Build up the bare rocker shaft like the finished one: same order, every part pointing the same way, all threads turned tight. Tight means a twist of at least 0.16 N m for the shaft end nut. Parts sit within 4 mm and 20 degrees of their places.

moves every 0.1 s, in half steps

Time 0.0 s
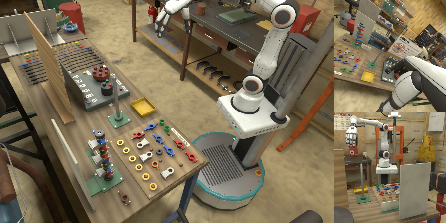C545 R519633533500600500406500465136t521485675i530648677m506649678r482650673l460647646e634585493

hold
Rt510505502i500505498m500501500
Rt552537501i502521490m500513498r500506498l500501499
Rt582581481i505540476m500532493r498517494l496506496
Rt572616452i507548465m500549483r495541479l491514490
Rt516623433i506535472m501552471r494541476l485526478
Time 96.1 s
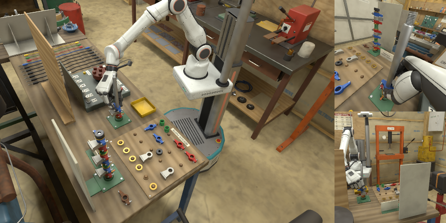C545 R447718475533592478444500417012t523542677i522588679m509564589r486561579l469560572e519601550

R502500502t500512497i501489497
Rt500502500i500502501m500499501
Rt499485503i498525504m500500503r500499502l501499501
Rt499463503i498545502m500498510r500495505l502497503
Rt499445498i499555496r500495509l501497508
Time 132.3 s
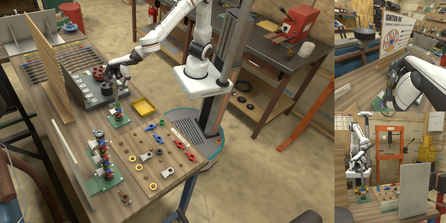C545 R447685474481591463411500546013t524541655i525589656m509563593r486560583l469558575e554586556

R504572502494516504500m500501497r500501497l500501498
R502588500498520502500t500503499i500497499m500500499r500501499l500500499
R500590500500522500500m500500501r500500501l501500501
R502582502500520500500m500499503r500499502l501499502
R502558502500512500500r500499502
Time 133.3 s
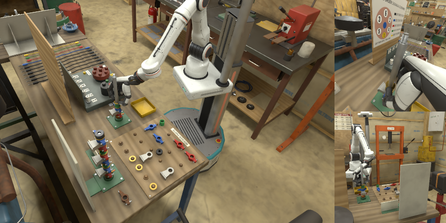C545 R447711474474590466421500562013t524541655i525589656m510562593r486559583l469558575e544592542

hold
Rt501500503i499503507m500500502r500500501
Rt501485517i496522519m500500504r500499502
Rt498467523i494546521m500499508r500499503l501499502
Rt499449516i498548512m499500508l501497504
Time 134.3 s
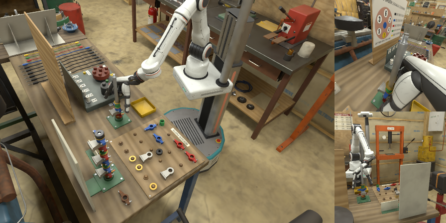C545 R447710474474590466421500562099t522485675i521648676m509562605r486558591l470554583e544592542

R502494504t499511501i500488502r500499504l500501502
R502488506t500517501i500482502
R506484508t500515501i500483501
R509482510t500511500i500488500
R513482515t500512500i500488500
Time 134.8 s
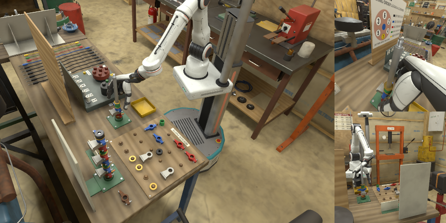C545 R448707475474590466421500562069t521504677i521627678m509562605r486557594l469555585e546590544

R519482519t500513500i500487500
R527486523t500512500i500488500
R533486528t500511500i500488500
R539488530t500510500i500488500
R543492528502500498500t500510500i500488500
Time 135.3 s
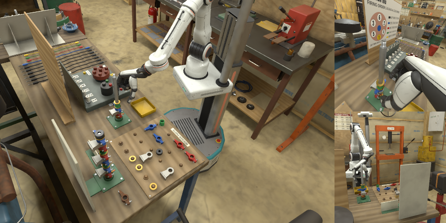C545 R455704481473590466421500562044t521520677i521609678m509562605r486557594l469555585e553587552

R545500524t500509500i500489500
R547504518t500510500i500495500
R547510512t500499500i500499500
R548514504502500498500t500505499i500493499m500500499r500500498l501500499
R548518498t500501500i500498500m500500501r499500500l501500500
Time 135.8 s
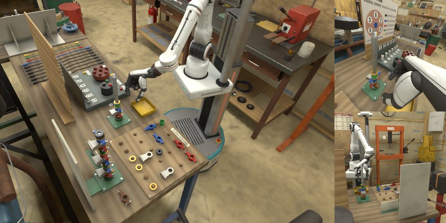C545 R469706485474591468421499562028t521530676i522598678m509562605r486557593l470555584e558586557

R547520490t500505500
R543522486t500504500m500500501r500500501
R539522480t501508499i501492499m500500498r500500498l500500499
R537524478500498496500t500501500i499500500m500501500r501500500l500500501
R537524476t500504499i500495499m500500499r500500499l500500499
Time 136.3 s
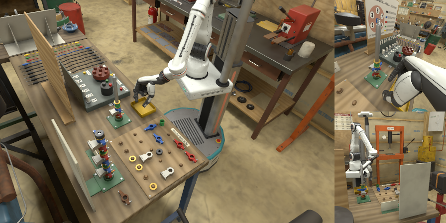C545 R479712480474591468421499562019t522537676i522594678m509561604r486557593l470555584e558587553

R535524472t499498501i499504501m500500501r500500501l500500501
R532522470500500498500
R530522469
R530522467t500499500i500501500
R530522465
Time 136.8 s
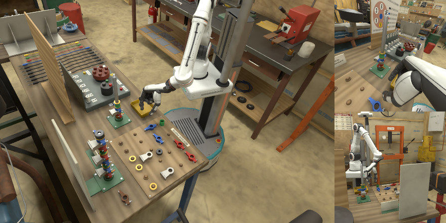C545 R489719470475592469421500562023t521535677i522598679m509561605r486557594l469555585e557589544

R528522465
R526520467
R526518467500498498500
R523516471
R521514477
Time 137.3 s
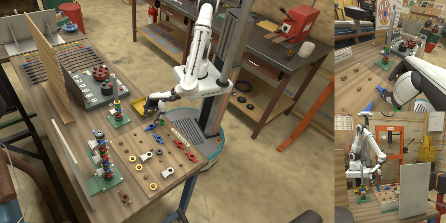C545 R496725461476592469421500562023t521535677i522598678m509562605r486557594l469555585e557592534

R517512481500500500500
R515508487
R508506492
hold
hold
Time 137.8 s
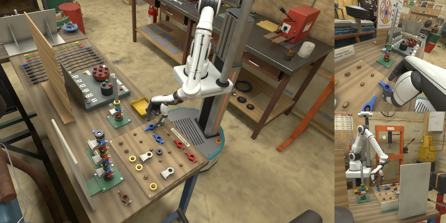C545 R498727459475592469421500562023t521535677i522598678m509562605r486557594l469555585e558594530

hold
hold
R492508504
R484520507
R486534507
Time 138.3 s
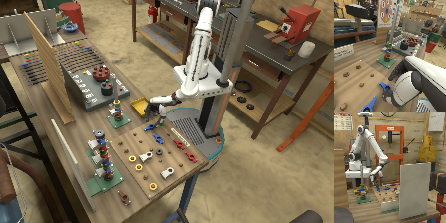C545 R497729459476592469421500561023t521535677i522598678m509562605r486557594l469555585e557595529

R494544506
R498538502500500500500
R500524502
R500510502
hold
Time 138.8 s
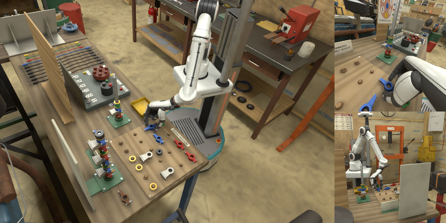C545 R496737459476592469421500561023t521535677i522598678m509562605r486557594l469555585e555598523

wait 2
Rt500505500i499494500
hold
Rt500505500i500494500
Rt500504500i501493500
Rt500504500i501493500
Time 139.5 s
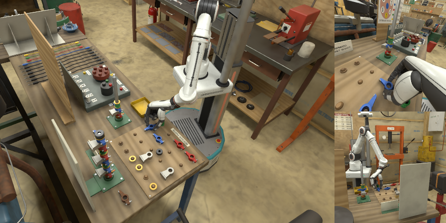C545 R496737459476592469421500561014t521541677i522590679m509561605r486557594l469555585e555598523

Rt500504500i501493500
Rt500502499i500496498
Rt501508498i501492497m500500497r500500497l501501497
Rt501513497i502488496m500499495r500500496l501501496
Rt501513497r500500496
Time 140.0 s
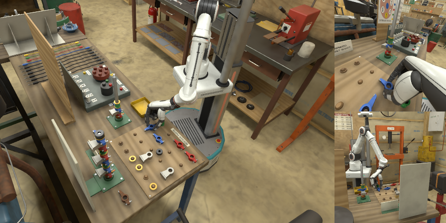C545 R496737459476592469421500561012t522541677i522587678m509562603r486557591l470556582e555598523

R502496502t501513497i502487497m500500495r500500496l501501496
R502494502m500500495r500500496
R500490502i501487496r500500496l501501497
R500486502m500500496r500501496l500501497
R500480502m500500496r500501496l500501497
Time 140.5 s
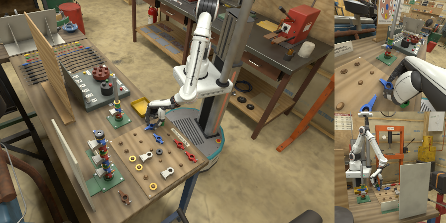C545 R496735459476592469421500561011t521541677i522587678m510561595r486558585l470558577e555597524

R500474502
R498458502m500500496r499501496l500501497
R496438504
R492420506500498500500m500501497r499501497l500501497
R488406507m500502498r500502498
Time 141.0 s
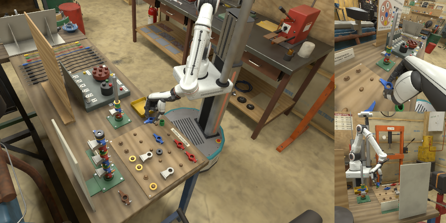C545 R495720460476592469421500561012t521542677i522587678m510562590r486559580l469559573e557592534

R484398507500496500500
R480398509500496500500
R473398511500496500500
R471400511500494500500
R467400510500494502500
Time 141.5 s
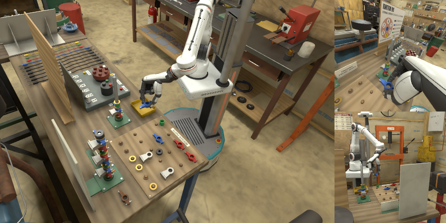C545 R488693462479592468418501557012t521542677i522587678m510563589r486560579l469559572e560587553

R463404512500494502500
R457404514500492502500
R455406516500492502500
R449410518498492502500
R443414519498490502500
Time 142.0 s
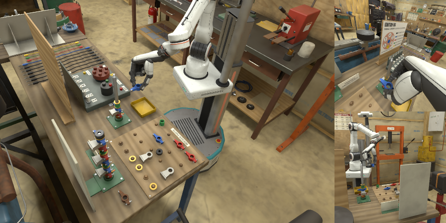C545 R476668466481592466413500550012t521542677i522587678m510563589r486560579l469559572e564585564

R435422523500490500500
R427430524500488500500
R417448528500488502500
R410468532500488502500
R420488530500488502500
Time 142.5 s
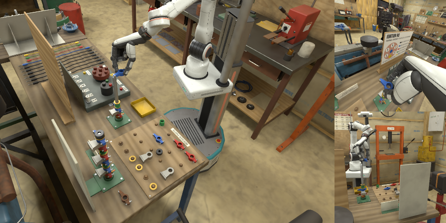C545 R457655472485592465409501541012t521542677i522587678m510563589r486560579l469559572e563585565

R437502525498490504500
R461506518498494504500
hold
R500500504
hold
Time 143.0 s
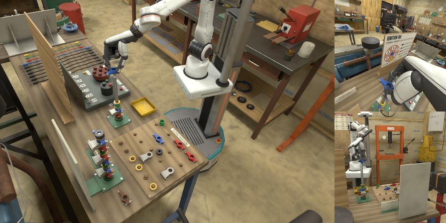C545 R448655475486592463407500535012t521542677i522587678m510563589r486560579l469559572e561585564

hold
hold
hold
R502500500
hold
hold
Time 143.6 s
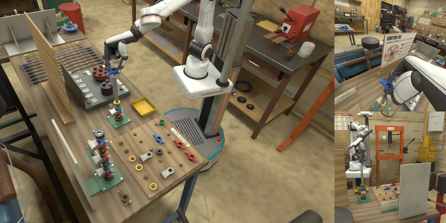C545 R448656475486592463407500536012t521542677i522587678m510563589r486560579l469559572e561585564

hold
R500512504
R500528504
R500536504
R500530504
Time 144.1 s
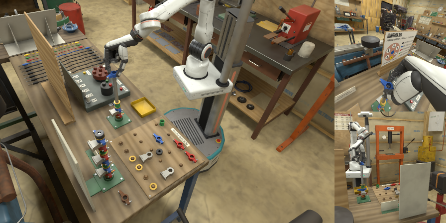C545 R448661475486592463407500536012t521542677i522587678m510563589r486560579l469559572e561585563

R502522504500506500500
R502516502500512500500
R504518500500522500500
R504522500500530500500
R504526500500536500500
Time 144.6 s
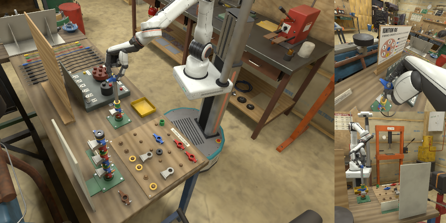C545 R448666475482592465412500547012t521542677i522587678m510563589r486560579l469559572e558586560

R506526500500538500500
R506528498500538500500
R504528498502536500500
R504528498502536500500
R504528500500538500500
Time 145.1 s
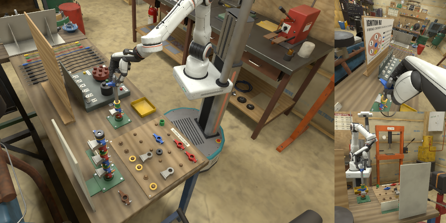C545 R448675475470592475435499576012t521542677i522588678m510563589r486560579l469559572e551588549

R504528500500538498500
R504528498500536498500
R504528498500536500500
R504528498500538500500
R504528498500538498500
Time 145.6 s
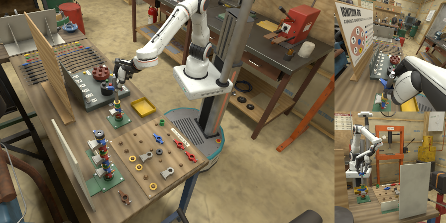C545 R448682475463592487466500594012t521542677i522588678m510563589r486560579l469559572e543594536

R504528498500536498500
R502528498500536500500
R502528498500536500500
R502528498500536500500
R502526498498536500500
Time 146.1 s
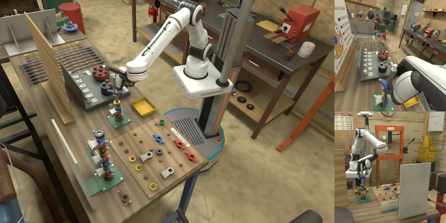C545 R448690475460592500500500600012t522542677i522588678m510563589r486560579l469559572e534604523

R502526498498536500500
R502528498500536498500
R502528498500538498500
R500526498498536500500
R500524498498532500500
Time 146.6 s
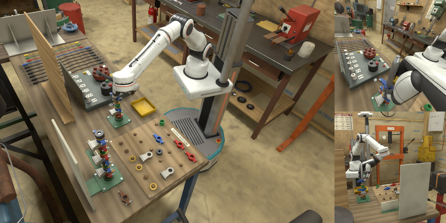C545 R449698474463592514534500594012t522543677i522588678m510563589r486560579l469559572e525617514

R500522498498528500500
R500520498500520500500
R502516500500510500500
hold
R502500502498500500500
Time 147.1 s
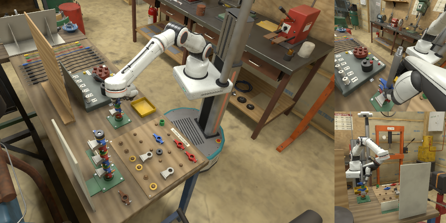C545 R449703474466592520549500587012t522543677i522588678m510563589r486560579l469559572e520624510

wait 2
Rt500506498i501493498
Rt500499500i500499500
Ri500501500
Rt500498500i500501500
R500498502t500498500i500502500
Rt500497500i500502500
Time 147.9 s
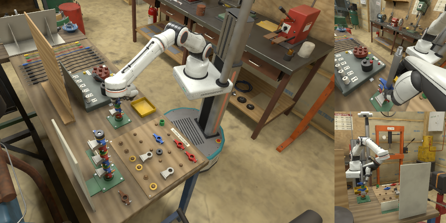C545 R449703474466592519549500587015t522540677i522591679m510563589r486560579l469559572e520624510

Rt500492500i500510499m500499506r500500504l501498504
Rt500495500i500508499r500498505l500498505
Rm499499511r500497510l501497509
R502498502i500501500m499500509l500499505
R502488502i500499500m499500508r500500505l500500504
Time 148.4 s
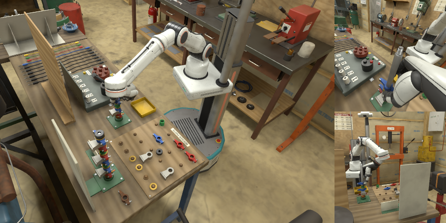C545 R449703474466592519549500587025t522534677i522600678m509562600r486557589l469556580e520624510

R504470502m500499504r500500503l500500502
R512460497500496500500t499500500m500500503r500500503l501500502
R524462491500490500500r500500503l501500502
R539468484500482500500l501500502
R555470477500474500500r500500502
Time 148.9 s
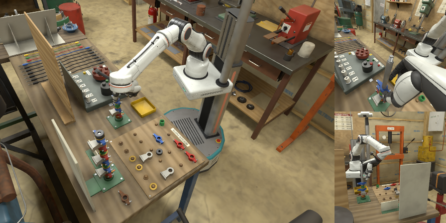C545 R453695471465592516542500591025t521534677i522599678m509562605r486557593l470556583e525618512

R567476471500468500500l500499501
R572484469500466500500
R570496469500464500500
R568506469500464500500
R564518465500466498500
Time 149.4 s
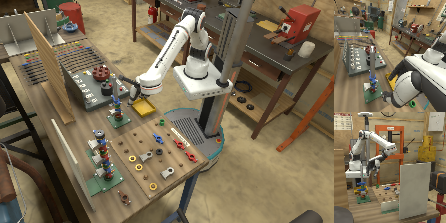C545 R471693462461592504511500599025t521534677i522599678m509562605r486557594l469556584e540607516

R560526461500466498500
R554534457500464500500
R548540452500464500500
R545546444498464498500
R537548438498464498500
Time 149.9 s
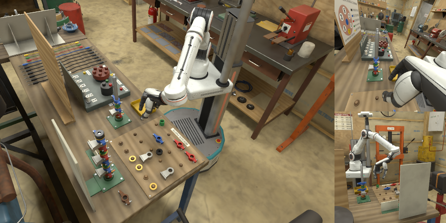C545 R485703448462592492477499597025t521534677i522599678m509562605r486557594l469556584e549606513

R531548433498464498500
R527548429498464498500
R524548423498464500500
R520546421498464500500
R520546421498462500500
